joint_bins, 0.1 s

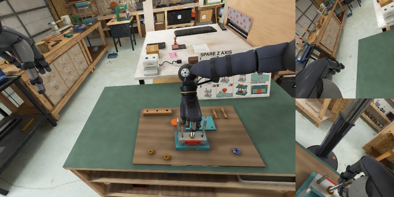R joints 69 37 -91 78 111 -88 -114, 459 -181 159, 0 0 -100, -88 48 0, 4, tips 15 37 124, 24 55 126, 6 57 126, -10 40 64, -21 40 57. L joints 85 45 -56 102 62 -97 46, 584 222 496, 0 0 -100, -100 0 0, 96, tips 15 12 123, 21 -106 124, 4 -106 125, -13 -107 122, -28 -104 102. Torso joints 906. Base. Camera 188 97 646, 72 -26 -64, -44 -89 -13

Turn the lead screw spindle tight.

124 140 132 140 128 150 160 0 128 128 128 128 128 128 128 128 127 128 128 127 129 129 127 128 128 128 128 128 128 128 255 128 128 128 128 128 128 128 128 128 128 128 128 128 128 128 128 128 128 128
